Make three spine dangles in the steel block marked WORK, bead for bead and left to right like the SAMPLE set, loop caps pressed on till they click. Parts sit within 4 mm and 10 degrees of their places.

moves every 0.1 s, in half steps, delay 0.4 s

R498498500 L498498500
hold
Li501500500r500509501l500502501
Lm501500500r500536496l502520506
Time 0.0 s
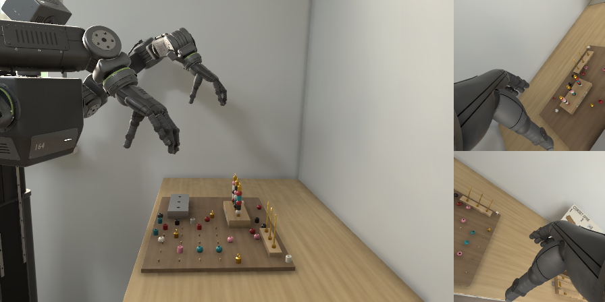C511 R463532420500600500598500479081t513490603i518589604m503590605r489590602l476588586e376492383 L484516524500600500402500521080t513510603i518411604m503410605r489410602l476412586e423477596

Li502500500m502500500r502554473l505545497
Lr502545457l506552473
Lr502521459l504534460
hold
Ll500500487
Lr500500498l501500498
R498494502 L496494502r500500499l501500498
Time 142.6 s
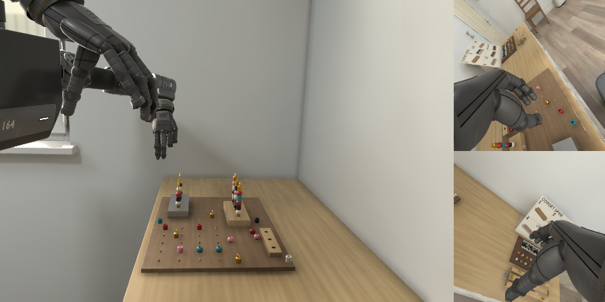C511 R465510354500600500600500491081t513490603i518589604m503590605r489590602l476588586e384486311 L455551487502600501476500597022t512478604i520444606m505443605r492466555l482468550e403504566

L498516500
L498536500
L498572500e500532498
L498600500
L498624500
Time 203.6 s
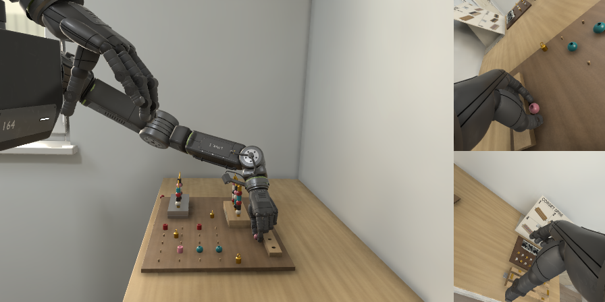C511 R465510354500600500600500491081t513490603i518589604m503590605r489590602l476588586e384486311 L522598465500600500474500597014t512480605i513442605m506463562r492466555l482467550e450537510

Lt500494500i500505500
Lt501495498i501504498
Lt501494498i501505498m500500498r500500498l501499498
Lm500500497
Lr500500497
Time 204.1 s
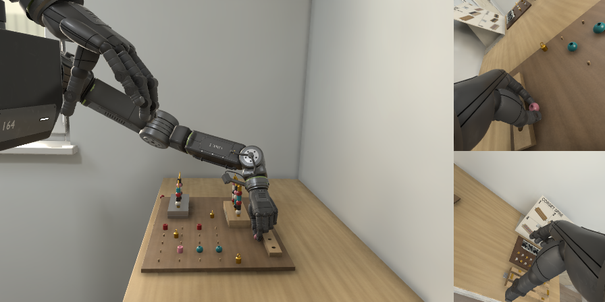C511 R465510354500600500600500491081t513490603i518589604m503590605r489590602l476588586e384486311 L522598465500600500474500597005t512473605i513448606m506463562r492466555l482467550e450537510

Lm500500497l500500498
hold
Lr500499498
hold
hold
L496484502
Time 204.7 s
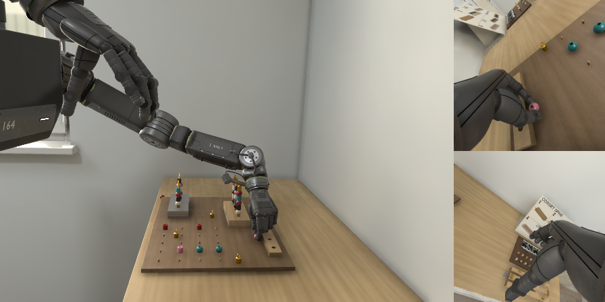C511 R465510354500600500600500491081t513490603i518589604m503590605r489590602l476588586e384486311 L522598465500600500474500597004t513473605i513449605m506463559r492466553l482466547e450537510

L491468505
L468450520
L440440536
L414436553
L397434563
L389436566
L387436568
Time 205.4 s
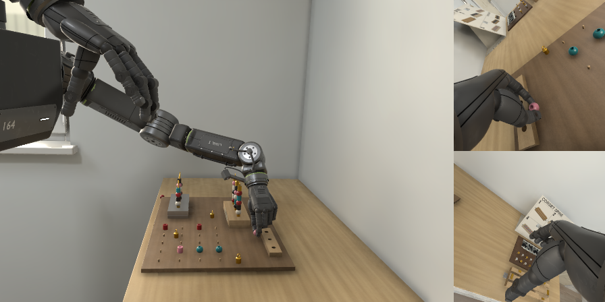C511 R465510354500600500600500491081t513490603i518589604m503590605r489590602l476588586e384486311 L521594466500600500474500597004t513473605i513449605m506463558r492465551l482467546e449536514

L388438570
L390440574
L395448583
L403456595
L412466607
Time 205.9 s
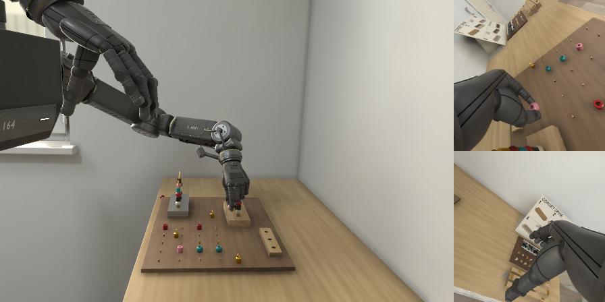C511 R465510354500600500600500491081t513490603i518589604m503590605r489590602l476588586e384486311 L502581478501600500474500596004t513473605i513449605m506463558r492465551l482467546e434534540

L422474618
L429482624
L433486627
L437488623
L444488616
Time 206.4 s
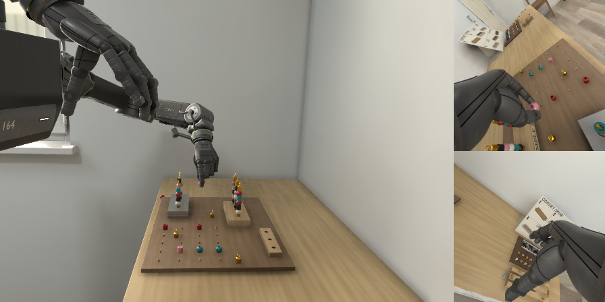C511 R465510354500600500600500491081t513490603i518589604m503590605r489590602l476588586e384486311 L481571495501600500474501596004t513473605i513449605m506463558r492465551l482467546e415521559

L453490594
L466492569
L479494541
hold
hold
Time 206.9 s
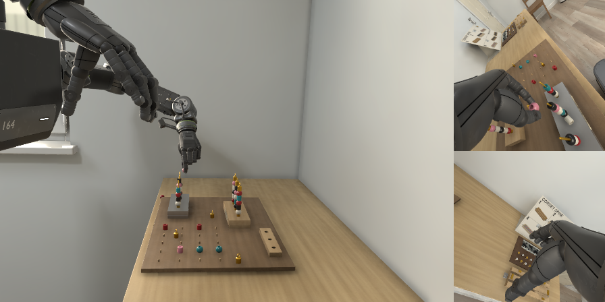C511 R465510355500600500600500491081t513490603i518589604m503590605r489590602l476588586e384486311 L468568519501600499474501597004t513473605i513449605m506463558r492465551l482467546e399500567

hold
hold
hold
hold
L498500498
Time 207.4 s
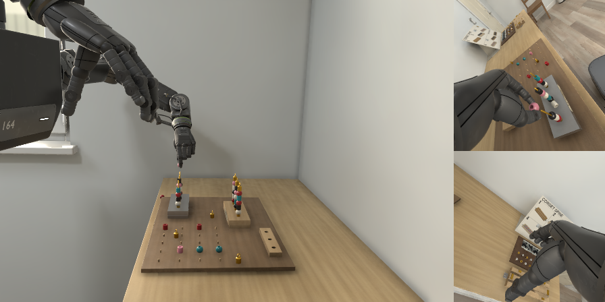C511 R465510355500600500600500491081t513490603i518589604m503590605r489590602l476588586e384486311 L463567529500600499474501597004t513473605i513449605m506463558r492465551l482467546e395492568

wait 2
L506498503500496500500
L515500508500490500500
L530508516500480500500
L541518523500470500500
L546530527502464500500
L546538527502458500500
L546548527502456500500
L545554525500454500500
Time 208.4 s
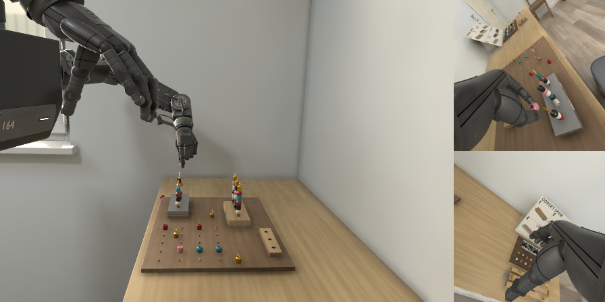C511 R465510355500600500600500491081t513490603i518589604m503590605r489590602l476588586e384486311 L465567530500600499469501595004t513473605i513449605m506463558r492465551l482467546e395494568

L543558523500456498500
L539556521502460498500
L528550517502472498500
L517542510
L506528503
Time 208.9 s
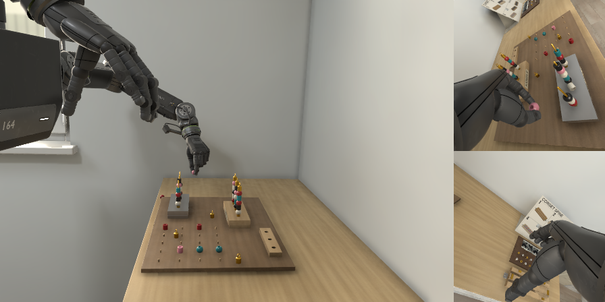C511 R465510355500600500600500491081t513490603i518589604m503590605r489590602l476588586e384486311 L475576535499600500444500583004t513473605i513449605m506463558r492465551l482467546e399501567

hold
hold
hold
hold
L498510500
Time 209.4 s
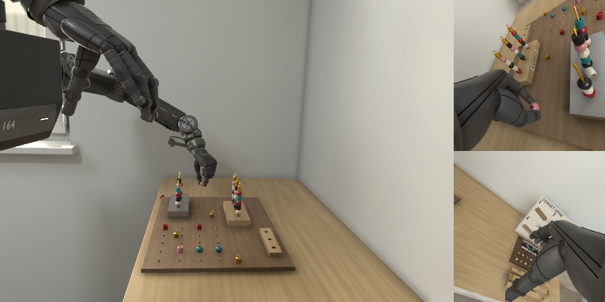C511 R465510355500600500600500491081t513490603i518589604m503590605r489590602l476588586e384486311 L481585538499600500430500571004t513473605i513449605m506463558r492465551l482467546e401508566

L498522500
L498538500
L498548500
L498546498
L498538500
L498528500
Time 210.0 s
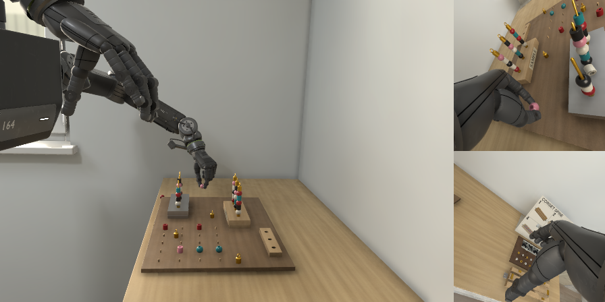C511 R465510355500600500600500491081t513490603i518589604m503590605r489590602l476588586e384486311 L481588538500600500430500571004t513473605i513449605m506463558r492465551l482467546e402510566

L498520500t501496499i500503500
L498512498t500499500i500501500
Lt500501500i500499500
Lt500502500
Lt500502500i500498500
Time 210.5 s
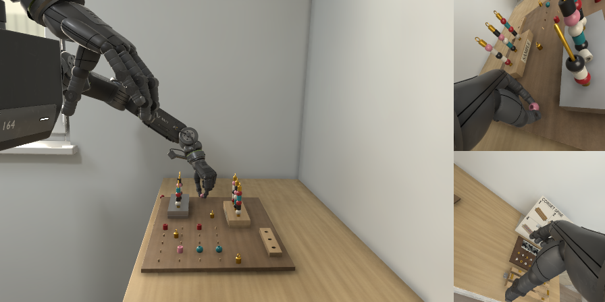C511 R465510355500600500600500491081t513490603i518589604m503590605r489590602l476588586e384486311 L481596538500600500430500571004t513473605i513449605m506463558r492465551l482467546e403515565

L498500500t500503500i500498500
Lt500507500i500494500m500500501r500500501l500500501
Li500493500m500500502r500500502
Lt500506499r500501503
Lt500504499i499496499m500500502l500500501
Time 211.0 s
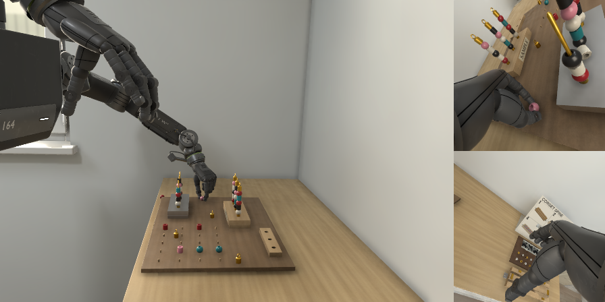C511 R465510355500600500600500491081t513490603i518589604m503590605r489590602l476588586e384486311 L481598538500600500430500571006t513474605i513447606m506463558r492465551l482467546e404516564

L498498500t500501499m500500503l500500501
L498490500t500499500r500500502l500500501
L498480500t500498500i500502500l500500501
L498466500i500503501l500500501
L498458498i500503501l500501502
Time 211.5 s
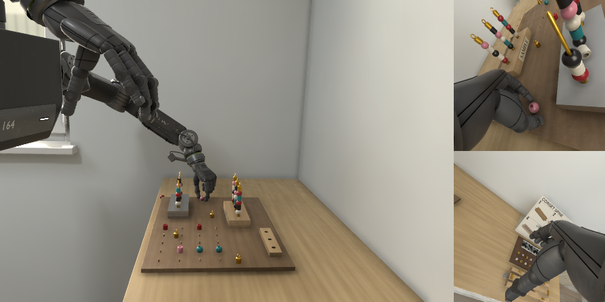C511 R465510355500600500600500491081t513490603i518589604m503590605r489590602l476588586e384486311 L481598538500600500430500571017t512481604i513440605m506463560r492466554l482467547e404516564

L498458498
L498464500
L498476498
hold
hold
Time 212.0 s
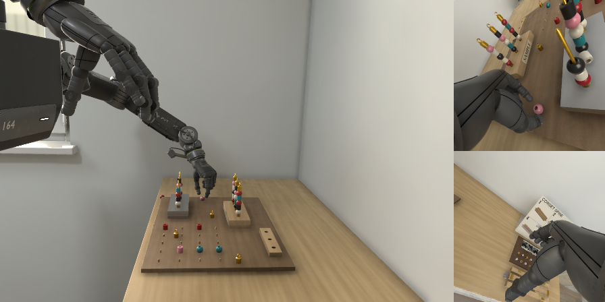C511 R465510355500600500600500491081t513490603i518589604m503590605r489590602l476588586e384486311 L481595538500600500430500571015t513480604i512441605m506463562r492466555l482467549e403514565

hold
hold
L498486500t500506501i500494500
L498468500t500511501i500489500
L498438500t500516500i500484499
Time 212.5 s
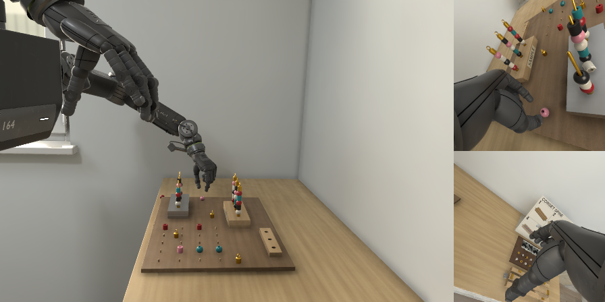C511 R465510355500600500600500491081t513490603i518589604m503590605r489590602l476588586e384486311 L481589538500600500430500571015t513480604i512442606m506463562r492466556l482468550e402511566

L498412500t500515500i500486500
L498390498
L498378500t500505500i500496500
L498378500
L498384500
L498408498
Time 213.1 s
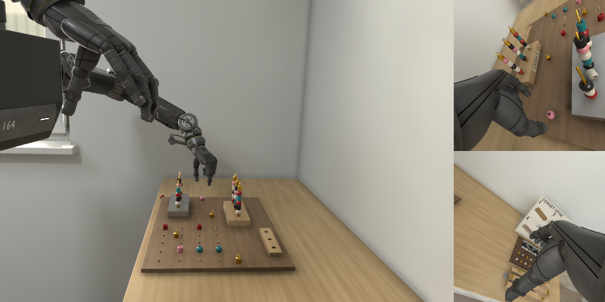C511 R465510355500600500600500491081t513490603i518589604m503590605r489590602l476588586e384486311 L481584538500600500430500571033t512492605i512429605m506463562r492466556l482468550e401506567

L498432498
L498460500
hold
hold
hold
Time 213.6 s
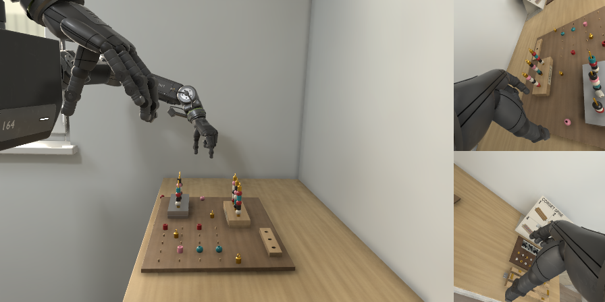C511 R465510355500600500600500491081t513490603i518589604m503590605r489590602l476588586e384486311 L481558538500600500430500571044t512499605i512423605m506463562r492466556l482468550e396495568

hold
L498498498
L497494490496500499500
L497484476487500494500
L497472460478500489500
L497460444470498482500
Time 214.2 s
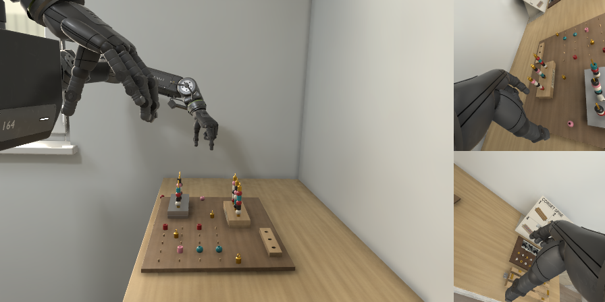C511 R465510355500600500600500491081t513490603i518589604m503590605r489590602l476588586e384486311 L481553538500600500430500571044t512499605i512423605m506463562r492466556l482468550e395493568

L500448436465492478500e485456496
L503440429461486477500e485444494
L508438431461476479500e491432489
L511444438464466482500e496428484
L510460450471456492500e504424479
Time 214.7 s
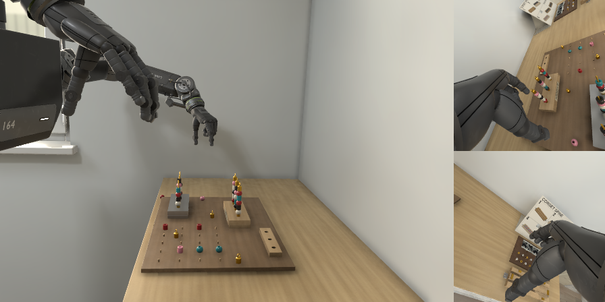C511 R465510355500600500600500491081t513490603i518589604m503590605r489590602l476588586e384486311 L482549531507599488430513570044t512499605i512423605m506463562r492466556l482468550e394491568

L504482465482450502500e511422474
L493508479494446515500
L478534489507446525500e528428466
L461552497515450536500e534434466
L444564501521456542500e536442465
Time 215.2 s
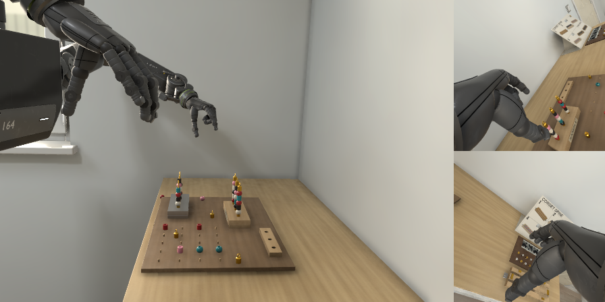C511 R465510355500600500600500491081t513490603i518589604m503590605r489590602l476588586e384486311 L484537518524592468421537548044t512499605i512423605m506463562r492466556l482468550e392477565

L432564504524466545500e536452467
L432556504521474542500e533462470
L442542505518482534500e527470474
L460526503511490523500e520480481
L476512501
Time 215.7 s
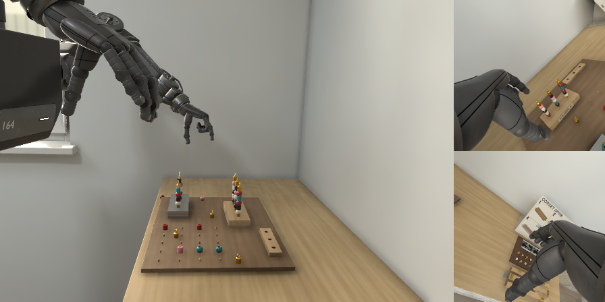C511 R465510354500600500600500491081t513490603i518589604m503590605r489590602l476588586e384486311 L480544516516596479404521521044t512499605i512423605m506463562r492466556l482468550e397463559

L490504501503498506500
hold
L498500500
hold
hold
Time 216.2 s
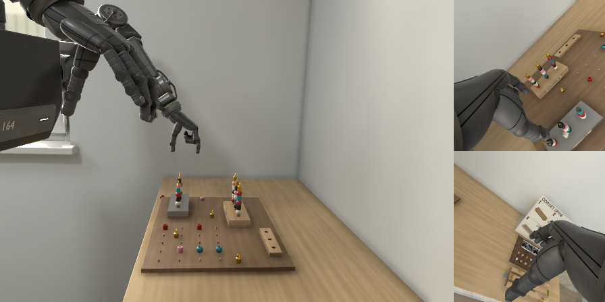C511 R465510354500600500600500491081t513490603i518589604m503590605r489590602l476588586e384486311 L469553517496600491400497509044t512499605i512423605m506463562r492466556l482468550e402458555

L498508500
L498522500
L498544500
L498568500
L498574502
L498566502500502498500
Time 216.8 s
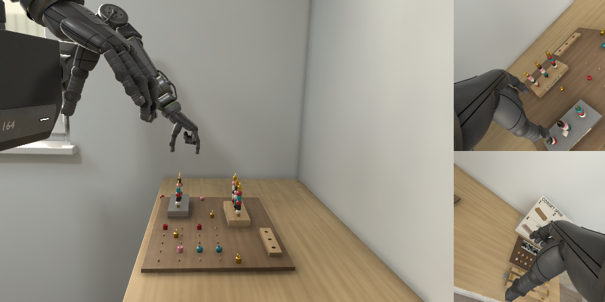C511 R465510354500600500600500491081t513490603i518589604m503590605r489590602l476588586e384486311 L468553517496600492400496508044t512499605i512423605m506463562r492466556l482468550e402458555

L498544502
L498522500
L496508499500500500500
hold
hold
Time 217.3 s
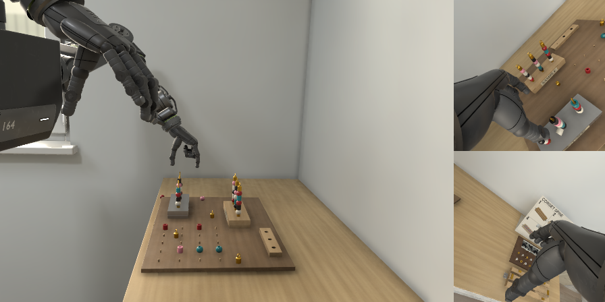C511 R465510355500600500600500491081t513490603i518589604m503590605r489590602l476588586e384486311 L469565517495600492400496509044t512499605i512423605m506463562r492466556l482468550e404473562

hold
L498514500
L498530500
L500548500
L500560502
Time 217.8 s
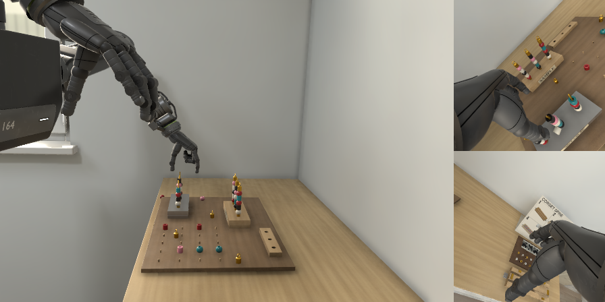C511 R465510354500600500600500491081t513490603i518589604m503590605r489590602l476588586e384486311 L468568517496600492400497509044t512499605i512423605m506463562r492466556l482468550e404477563

L500564502
L498566502500498498500
L496562502
L496556502
L496544500
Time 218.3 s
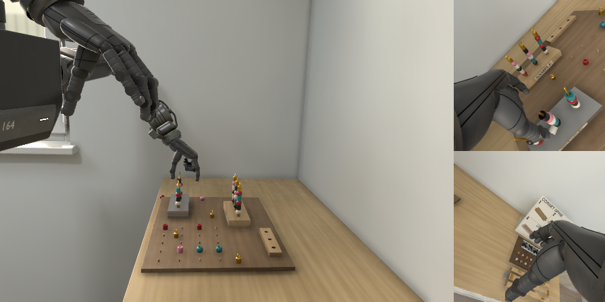C511 R465510354500600500600500491081t513490603i518589604m503590605r489590602l476588586e384486311 L469576517496600491401496510044t512499605i512423605m506463562r492466556l482468550e404485565

L498534500500500500500
L498530498
L498526498
L498518498
hold
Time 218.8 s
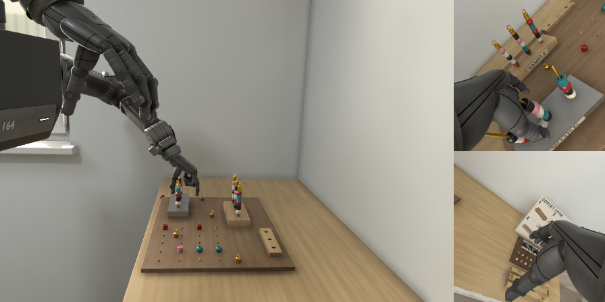C511 R465509355500600500600500491081t513490603i518589604m503590605r489590602l476588586e384486311 L469588518496600491400497509044t512499605i512423605m506463562r492466556l482468550e395510567

hold
hold
hold
L498498502i500501500
Lt500493501i500508501m500500499r500500499l501499499
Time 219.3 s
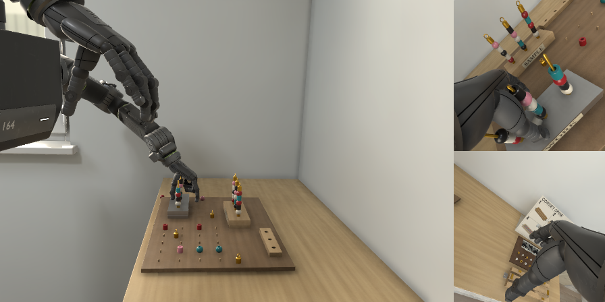C511 R465510355500600500600500491081t513490603i518589604m503590605r489590602l476588586e384486311 L469592518496600491400497509044t512499605i512423605m506463562r492466556l482468550e392518566

L499498504t500499500i500502500m499500500r499500500l501500500
Lt500497500i500504500
L500498504
L500500504i500503500
L501498506t500498500i500503500
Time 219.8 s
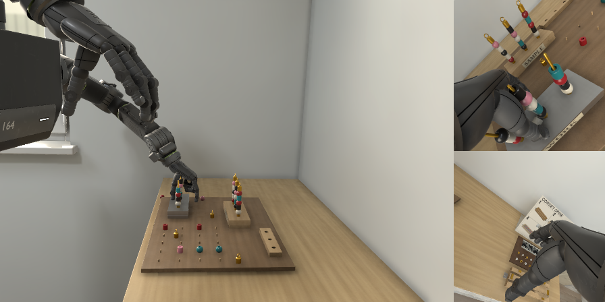C511 R465510354500600500600500491081t513490603i518589604m503590605r489590602l476588586e384486311 L469592518496600491400497509039t512497605i512427606m506463562r492466555l482467550e392518566

Lt500495500i500504500
L500498504t500498500i500504500
L500498504t500496500i500504500
L500498504i500504500
L499500504t500495500i500505500
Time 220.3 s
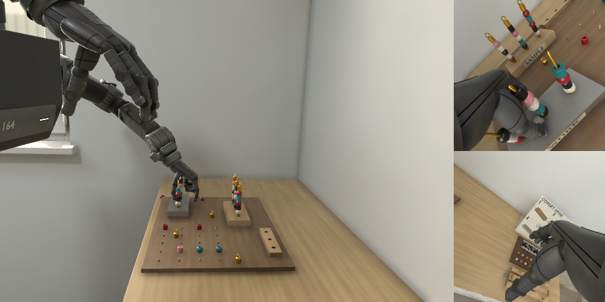C511 R465510354500600500600500491081t513490603i518589604m503590605r489590602l476588586e384486311 L469592519496600491400497509035t512494605i512430606m505463562r491466556l482468550e392517566

L499500504t500497500
L500498504t500497500i500505500
L501498506t500496500
Lt500495500i500505500
L500500504t500495500
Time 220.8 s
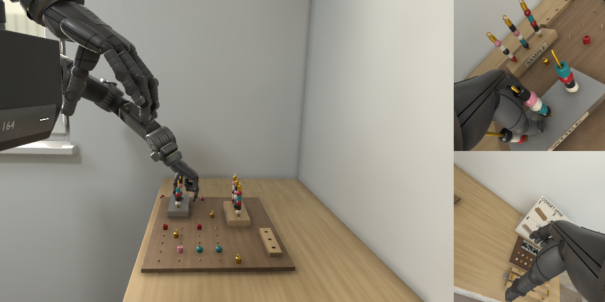C511 R465510354500600500600500491081t513490603i518589604m503590605r489590602l476588586e384486311 L470592519496600491400497509028t512490605i513435606m505463562r491466556l482468550e393517566

L500498504t500494500
Lt500492498i500507498r500500499l500500499
Lt500496500i500500499r501500500l500499500
Lt500499500i500499500
hold
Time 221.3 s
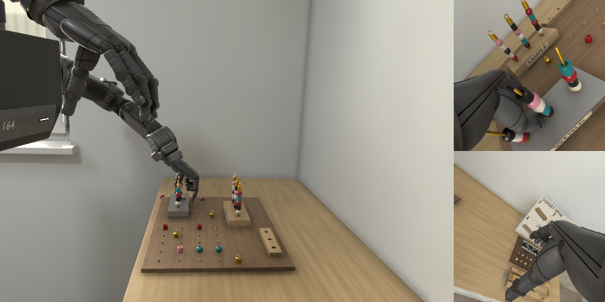C511 R465510355500600500600500491081t513490603i518589604m503590605r489590602l476588586e384486311 L470592520496600491400497509019t513484605i513441606m505463562r491466556l482468550e393516566

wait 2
L494500499t500497499i500502499r499500500
L490500499502500500500t500494499i500505499m501500498r499500498l500500498
Lt500495500i500504500m501500500r499500500l500501500
hold
Lt500498501i500502501m500500501r500500501
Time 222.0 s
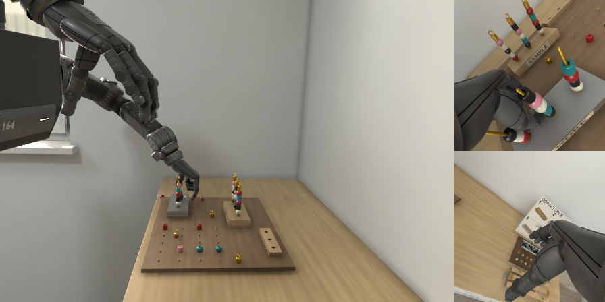C511 R465510355500600500600500491081t513490603i518589604m503590605r489590602l476588586e384486311 L470592521496600491400497509014t513479605i513442605m505463562r492466555l482467550e393516566

Lt500496500i500504500
Lt500495500i500505500
Lt500494500i500505500
Lt500498499i500501499
Lt500495498i501504498m500500499r500500499l500499499
